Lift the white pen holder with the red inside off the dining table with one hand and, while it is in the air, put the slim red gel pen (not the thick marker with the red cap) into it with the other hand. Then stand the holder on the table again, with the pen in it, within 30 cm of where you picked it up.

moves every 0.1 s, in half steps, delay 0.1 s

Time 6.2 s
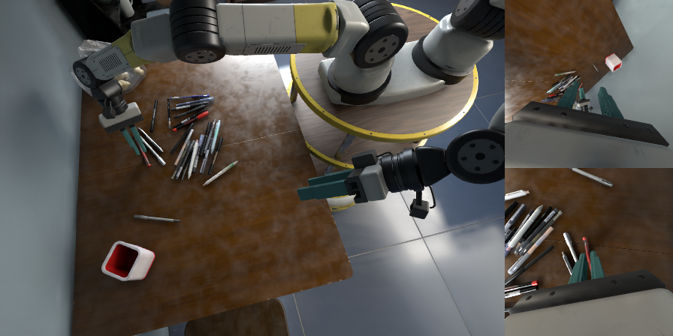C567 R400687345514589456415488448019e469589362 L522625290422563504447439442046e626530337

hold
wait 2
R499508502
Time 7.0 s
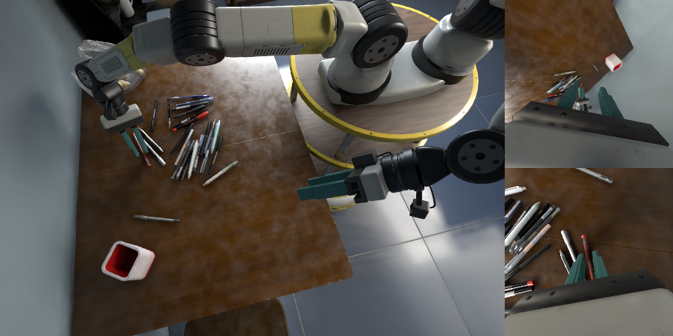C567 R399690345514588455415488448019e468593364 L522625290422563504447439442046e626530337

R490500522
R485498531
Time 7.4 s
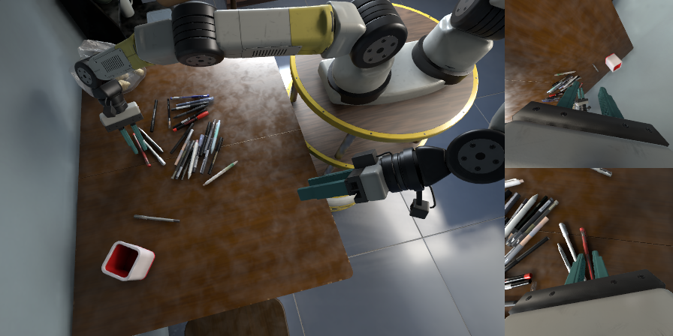C567 R396691350514588455415488448019e467598369 L522625290422563504447439442046e626530337

R489500524
R494500515
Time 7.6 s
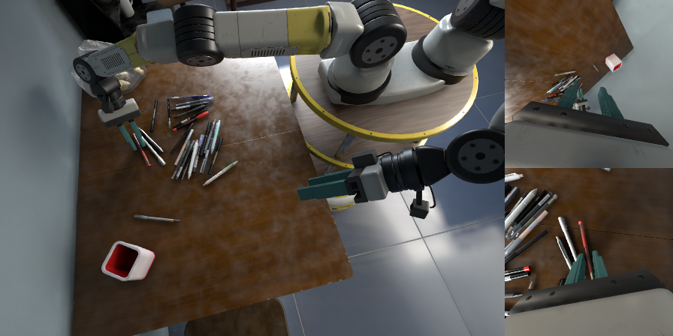C567 R395691353515588455415488448019e467601372 L522625290422563504447439442046e626530337

R501500507
hold
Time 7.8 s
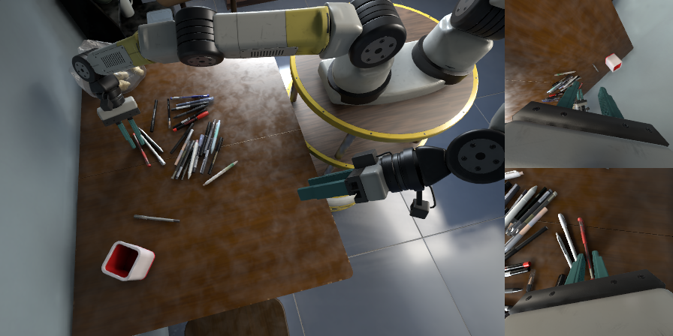C567 R394691354515588455415488448019e467602373 L522625290422563504447439442046e626531337

R501500503502500501481
hold
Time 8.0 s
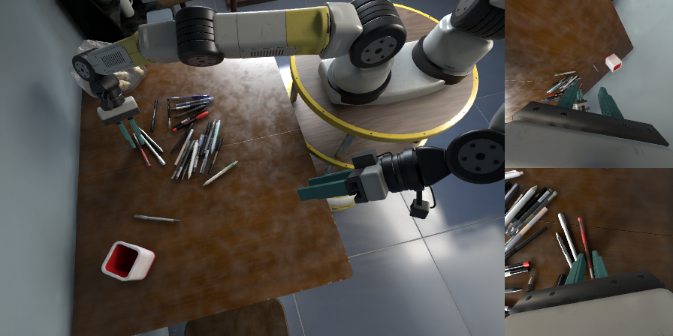C567 R394691354515588455415488448019e467602373 L522625290422563504447439442046e626531337

hold
hold
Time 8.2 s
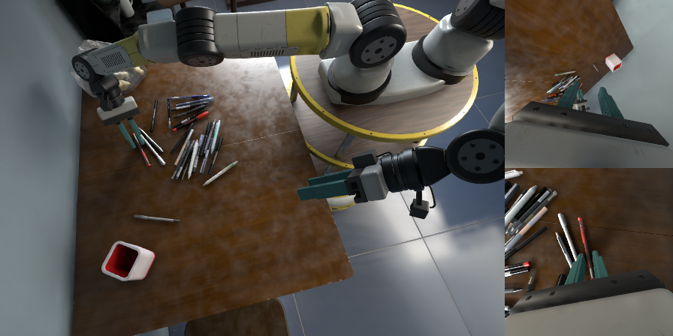C567 R394691354515588456415488448013e467602373 L522625290422563504447439442046e626531337

R503500504
hold
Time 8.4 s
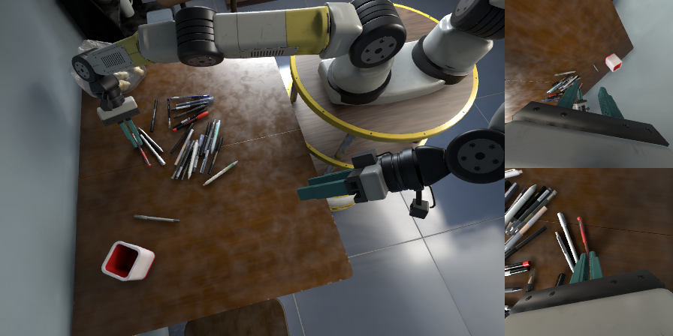C567 R394691354514589456415488448007e467602373 L522625290422563504447439442046e626531337

hold
R502500501
hold
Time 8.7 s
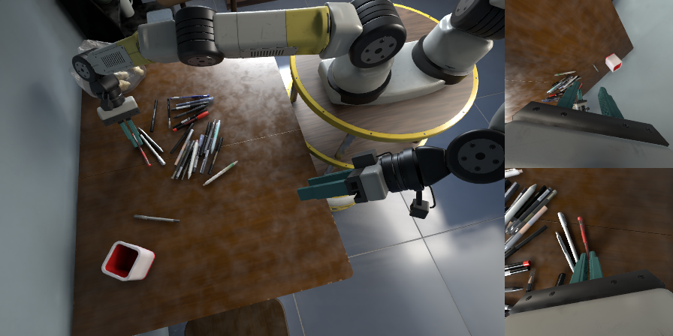C567 R394691354514589456415488448007e467602373 L522625290422563504447439442046e626531337

hold
R505478498 L494502503498502499500
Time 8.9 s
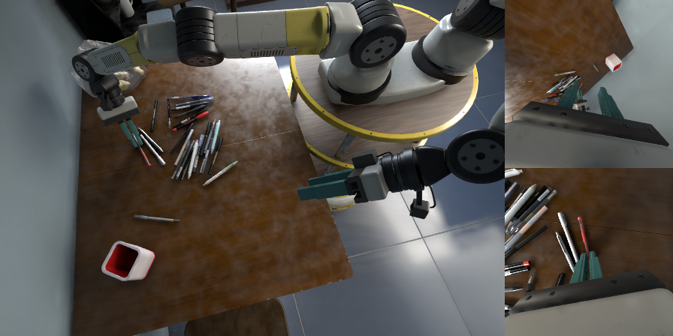C567 R394691354515589456415488448007e467602373 L522625290422563504447439442046e626531337

R512454495498502499500 L484506505496504500500
R530430483e513422459 L470510509494508499500
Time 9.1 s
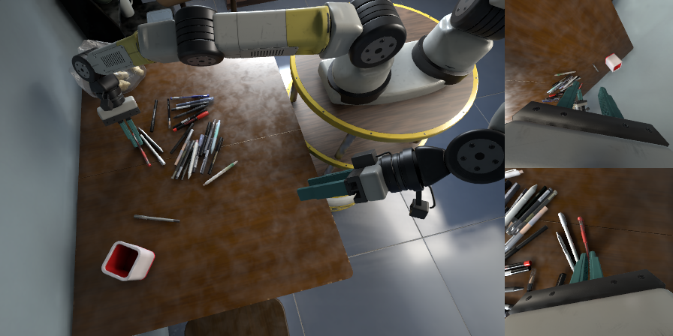C567 R395688354514588456415488448007e467596371 L521626290423563505446438443046e625531336

R551422469497504496500 L457512511491512500500
R565426456497506494500 L448516512489514499500
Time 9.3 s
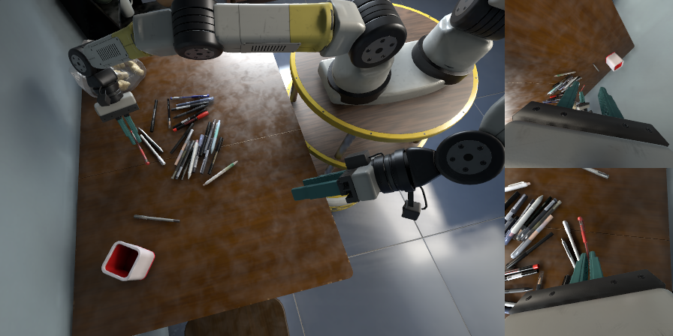C567 R399680351514588455415488450007e470584365 L517627291423564506444437446046e622533335

R577438451496506491500 L443516512488514498500
R584448448496506491500 L442516514488514498500
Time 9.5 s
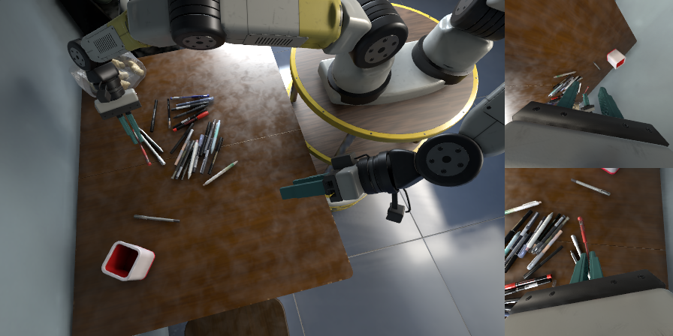C567 R406673346515587453413489452007e475573359 L510629292424565508440435452046e616536334

R587456446496508491500 L445516513487514499500
R588462444496508491500 L445518513487514499500
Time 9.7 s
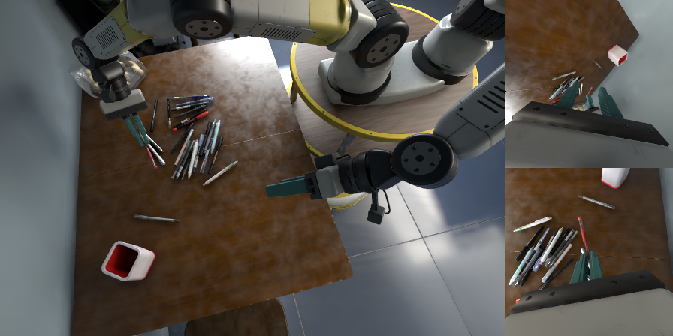C567 R415668340516586451411491455007e480563355 L504631293425566509437434459046e612538333

R589466442498506492500 L443518512487514499500
R589470442498504492500 L443518512488514498500
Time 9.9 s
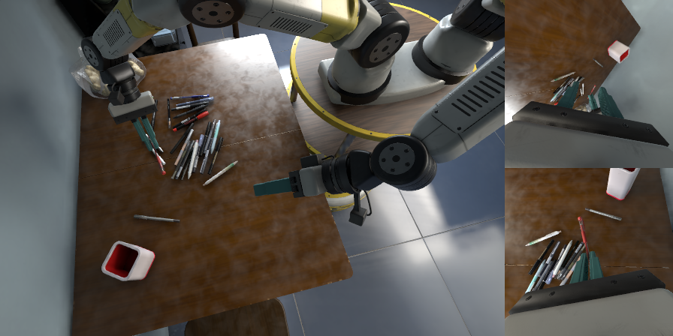C567 R425664334517585449409493458007e486555351 L498634294426567510435432466046e606542332

R589474442495506493500 L445518513488514498500
R589476442495508493500 L445520513487514499500
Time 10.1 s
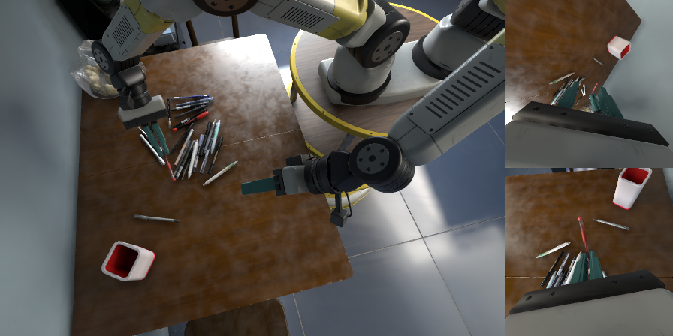C567 R435661327518584448409495460007e492548349 L491636295427568511432432473046e600545332

R589476442496506491500 L448522512487512499500
R588478444496506491500 L453522510489512499500
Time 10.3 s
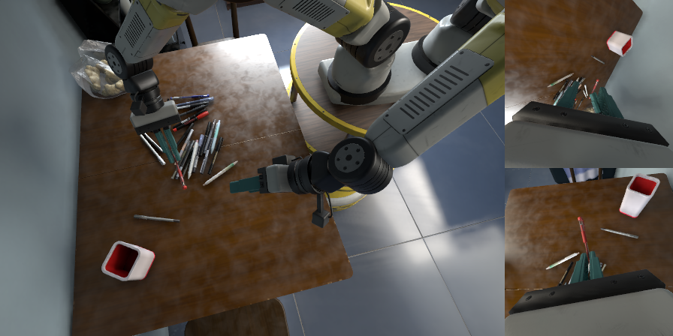C567 R445659321518582446407497463007e498542347 L485639296428569512431431480046e595548332

R584480448497508494500 L460518510489510499500
R565484461497506494500 L474512506491508500500
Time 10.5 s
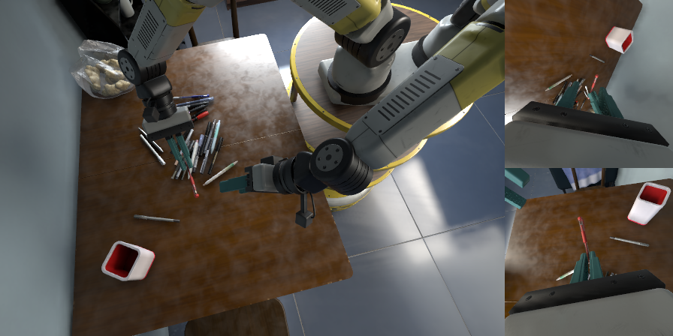C567 R454657314519581445406499466007e504537347 L480641296429570512429431485046e591552333

R541488475 L484506505
R519494490 L494504503
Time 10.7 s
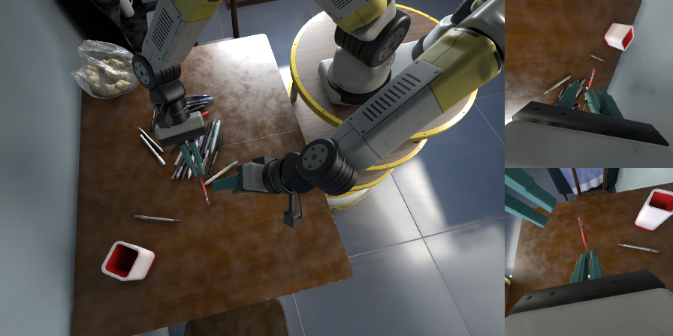C567 R461655311520580443405500468007e506535347 L477642297430570512429431489046e589553333

hold
R501498503
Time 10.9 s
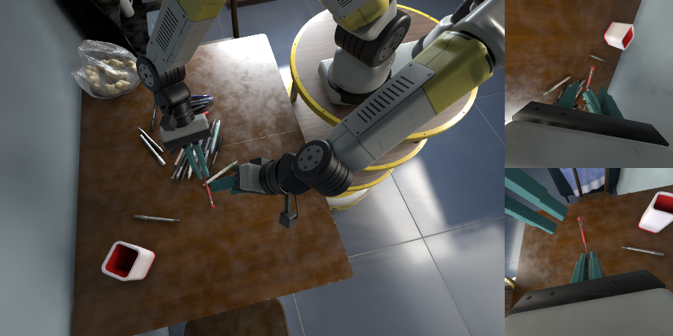C567 R462655310520580443405501467007e506534347 L476643297430570512429431489046e589553333

hold
L499500502500500500485
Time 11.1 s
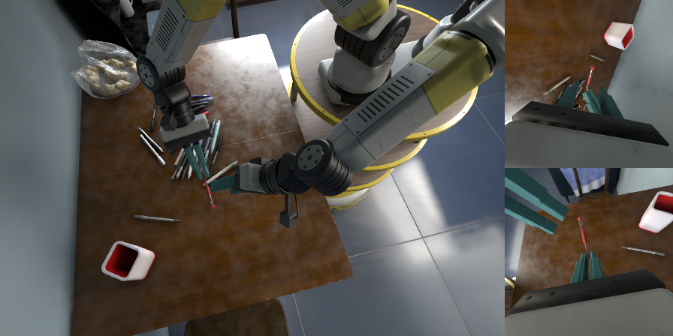C567 R462655310520580443406501467007e506534347 L476643297430570512429431489046e589553333

L491508504
L480520507
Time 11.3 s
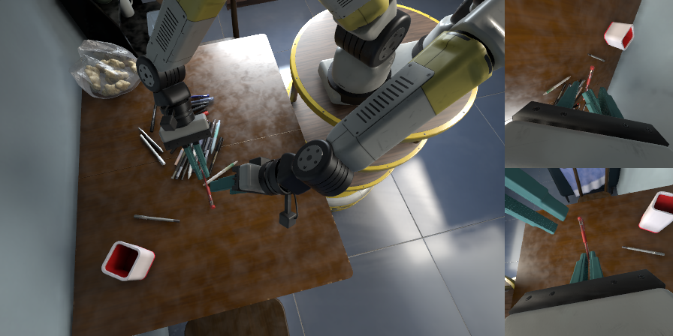C567 R462655310520580443406501467007e506534347 L475644297430570512429431489046e588554333

L472530510
L467536509
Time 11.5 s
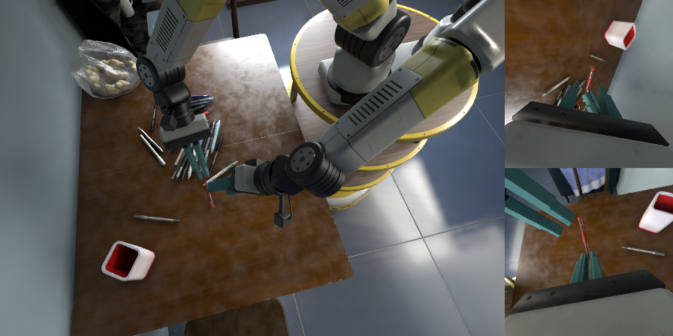C567 R462655310520580443406501467007e506534347 L472647298430570512429431489031e585558332

L470532509
L475524509
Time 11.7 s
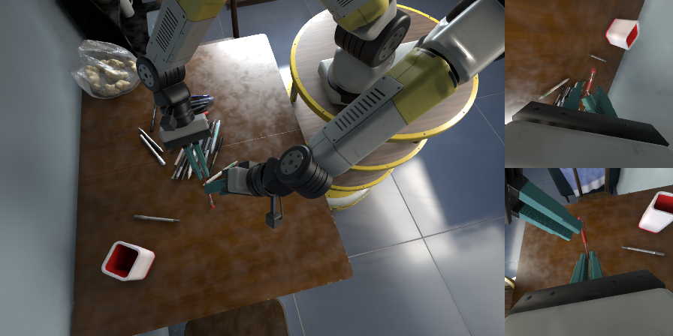C567 R462655310520580443406501467007e506534347 L468651298430570512429431489031e582562332

L483516506
L488512505
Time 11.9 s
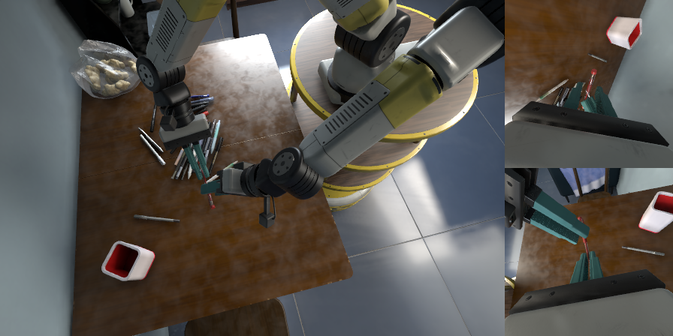C567 R462655310520580443406501467007e506534347 L466653299430570512429431489031e580564333

hold
hold
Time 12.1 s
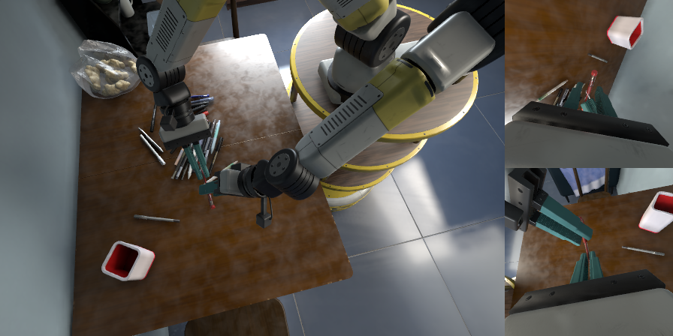C567 R462655310520580443406501467007e506534347 L465654299430570512429431489031e579565333

L501498503500500500470
L501498503
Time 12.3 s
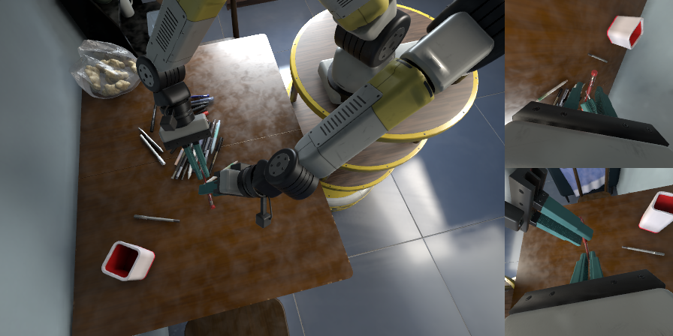C567 R462655310520580443406501467007e506534347 L465654299430570512429431489031e579565333

hold
hold
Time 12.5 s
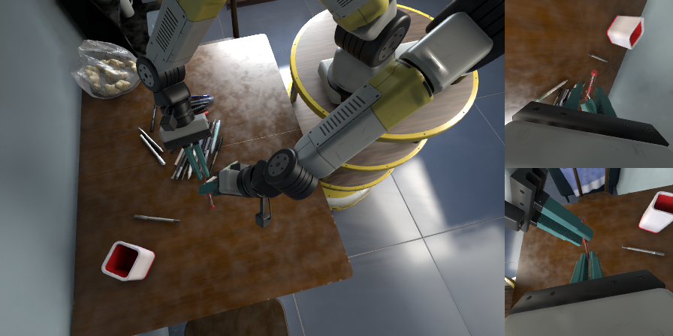C567 R462655310520580443406501467007e506534347 L465654299430570512429431489009e579565333

R502498501500502500500
hold
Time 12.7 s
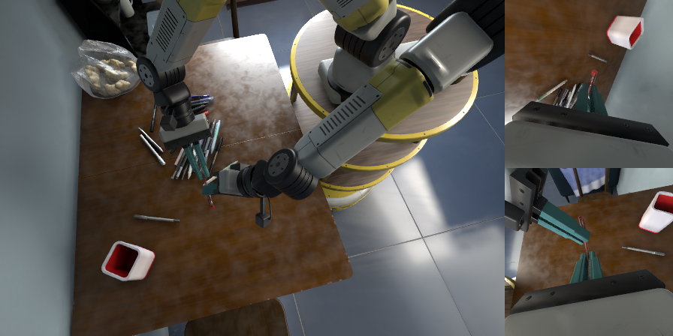C567 R462655310520580443405501468007e506534347 L465654299430570512429431489007e579565333

hold
hold
R501498503500500500529
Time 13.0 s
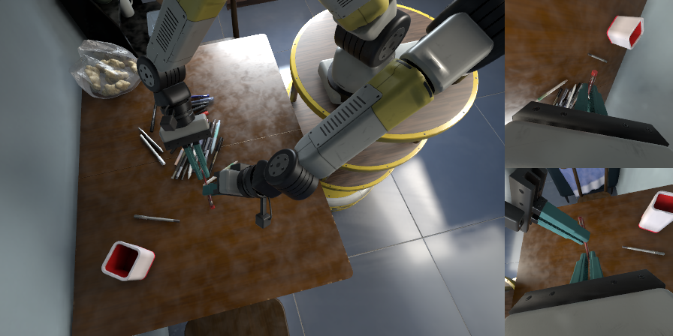C567 R462655310520580443405501468007e506534347 L465654299430570512429431489007e579565332

hold
hold
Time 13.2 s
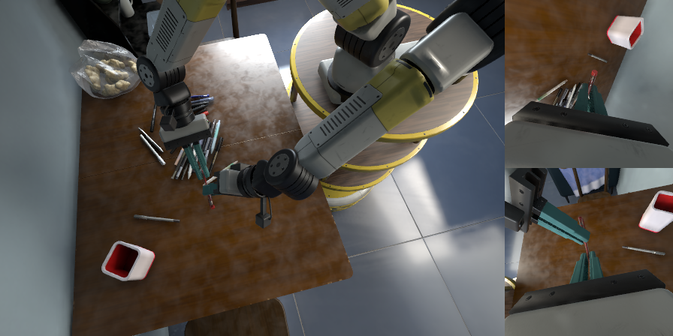C567 R462655310521580443405501468007e506535347 L465654299430570512429431489007e579565333

hold
hold
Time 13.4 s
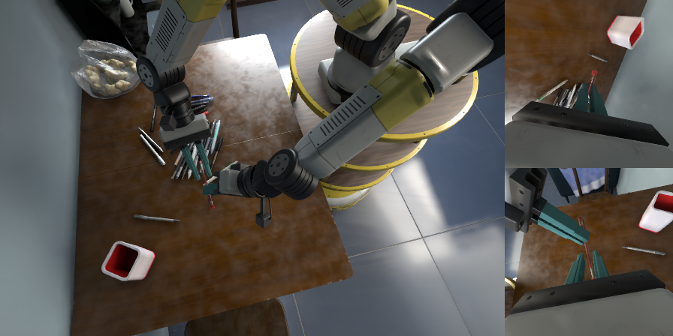C567 R462655310520580443405501468036e506534347 L465654299430570512429431489007e579565333

hold
R498488508
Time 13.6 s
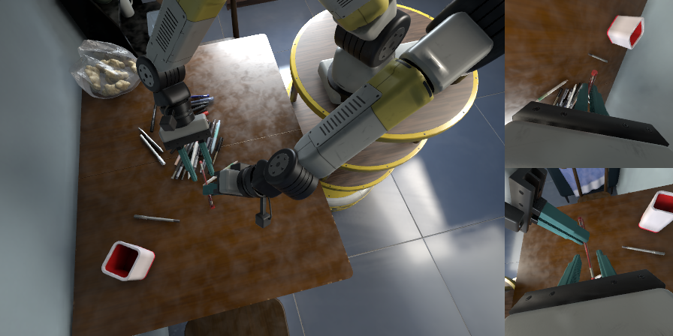C567 R462655310520580443405501468036e506534347 L465654299430570512429431489007e579565333

R492472518499502502500
R472458517497510501540 L502496501497500501500
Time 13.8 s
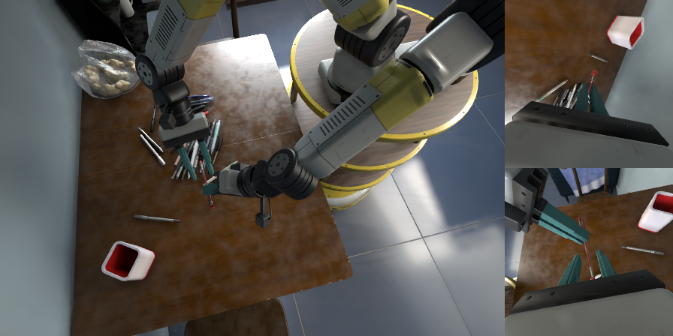C567 R461653311519580443405501468036e507533348 L465654299430570512429431489007e579565333

R447452505496520500540 L502494501495502502500
R427466483493528501540 L500492500495504502500
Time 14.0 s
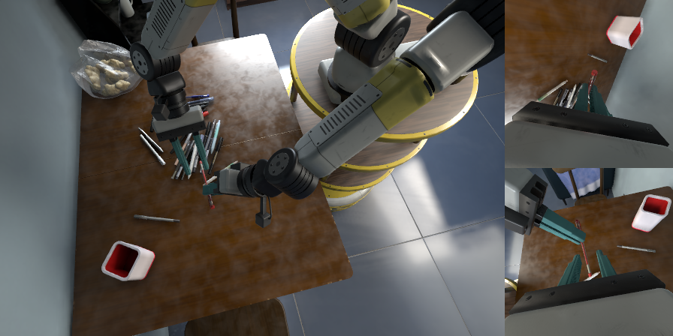C567 R455647312515579441403500475036e508532349 L465654299430570511429430491007e579565333

R419486460493534501540 L499488497492506502500
R418506441493534501540 L499486497489508503500
